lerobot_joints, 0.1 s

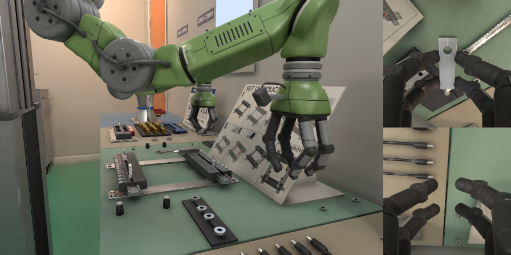R joints 32 -11 54 69 59 -147 -68, 427 -414 128, 0 0 -100, -9 100 0, 20, tips 18 -18 146, 18 18 146, -18 18 147, -18 -18 147. L joints -8 0 26 86 118 145 88, 488 156 89, 2 6 -100, -76 65 2, 14, tips 18 15 146, 18 -15 146, -18 -14 146, -18 15 146. Torso joints 775. Base. Camera 114 -759 273, 33 93 -18, 94 -33 1
{"right_j1.pos": 32.0, "right_j2.pos": -10.6, "right_j3.pos": 54.0, "right_j4.pos": 68.8, "right_j5.pos": 59.2, "right_j6.pos": -146.7, "right_j7.pos": -67.8, "right_grip.pos": 16, "right_thumb_x.pos": 18.4, "right_thumb_y.pos": -18.0, "right_thumb_z.pos": 146.2, "right_index_x.pos": 18.4, "right_index_y.pos": 17.6, "right_index_z.pos": 146.1, "right_middle_x.pos": -18.4, "right_middle_y.pos": 17.9, "right_middle_z.pos": 146.5, "right_ring_x.pos": -18.4, "right_ring_y.pos": -17.8, "right_ring_z.pos": 146.6, "left_j1.pos": -8.2, "left_j2.pos": 0.2, "left_j3.pos": 26.1, "left_j4.pos": 86.1, "left_j5.pos": 118.2, "left_j6.pos": 144.9, "left_j7.pos": 88.4, "left_grip.pos": 11, "left_thumb_x.pos": 18.4, "left_thumb_y.pos": 14.8, "left_thumb_z.pos": 145.7, "left_index_x.pos": 18.4, "left_index_y.pos": -14.8, "left_index_z.pos": 146.1, "left_middle_x.pos": -18.4, "left_middle_y.pos": -14.4, "left_middle_z.pos": 146.1, "left_ring_x.pos": -18.4, "left_ring_y.pos": 15.3, "left_ring_z.pos": 145.8, "t1.pos": 775.1, "forward.pos": 0.0, "left.pos": 0.0, "turn_left.pos": 0.0}

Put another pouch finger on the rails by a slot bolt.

{"right_j1.pos": 32.0, "right_j2.pos": -10.6, "right_j3.pos": 54.0, "right_j4.pos": 68.9, "right_j5.pos": 59.1, "right_j6.pos": -146.7, "right_j7.pos": -67.8, "right_grip.pos": 16, "right_thumb_x.pos": 18.4, "right_thumb_y.pos": -18.2, "right_thumb_z.pos": 146.1, "right_index_x.pos": 18.4, "right_index_y.pos": 17.7, "right_index_z.pos": 146.1, "right_middle_x.pos": -18.4, "right_middle_y.pos": 17.2, "right_middle_z.pos": 146.4, "right_ring_x.pos": -18.4, "right_ring_y.pos": -17.9, "right_ring_z.pos": 146.5, "left_j1.pos": -12.8, "left_j2.pos": -10.4, "left_j3.pos": 31.3, "left_j4.pos": 92.5, "left_j5.pos": 115.3, "left_j6.pos": 149.7, "left_j7.pos": 78.9, "left_grip.pos": 0, "left_thumb_x.pos": 18.4, "left_thumb_y.pos": -6.0, "left_thumb_z.pos": 135.0, "left_index_x.pos": 18.4, "left_index_y.pos": 15.8, "left_index_z.pos": 129.2, "left_middle_x.pos": -18.4, "left_middle_y.pos": 16.7, "left_middle_z.pos": 128.4, "left_ring_x.pos": -18.4, "left_ring_y.pos": -15.2, "left_ring_z.pos": 129.1, "t1.pos": 775.1, "forward.pos": 0.1, "left.pos": 0.0, "turn_left.pos": 0.0}
